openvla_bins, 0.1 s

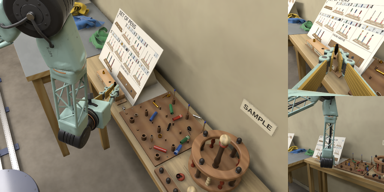R -137 -30 1170, 30 -47 83, 95 16 -26, 11. Camera 869, 0 -71 -71

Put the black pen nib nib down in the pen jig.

128 130 130 128 128 130 0
